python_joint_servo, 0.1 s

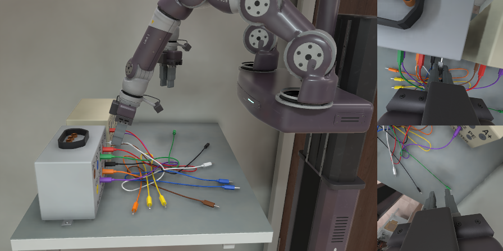R joints 23 25 3 127 6 24 -75, 362 -309 235, 3 3 -100, 72 -69 0, 25. L joints -29 50 18 82 -32 16 58, 521 -31 125, 31 0 -95, 0 -100 0, 12. Torso joints 860. Base. Camera 416 929 524, -11 -93 -34, -99 10 4
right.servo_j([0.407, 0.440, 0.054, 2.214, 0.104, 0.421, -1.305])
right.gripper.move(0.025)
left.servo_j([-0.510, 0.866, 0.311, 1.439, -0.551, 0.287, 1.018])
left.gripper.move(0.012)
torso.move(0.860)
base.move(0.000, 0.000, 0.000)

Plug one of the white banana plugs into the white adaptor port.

right.servo_j([0.406, 0.443, 0.054, 2.211, 0.103, 0.421, -1.303])
left.servo_j([-0.509, 0.865, 0.320, 1.426, -0.583, 0.287, 1.050])
left.gripper.move(0.000)
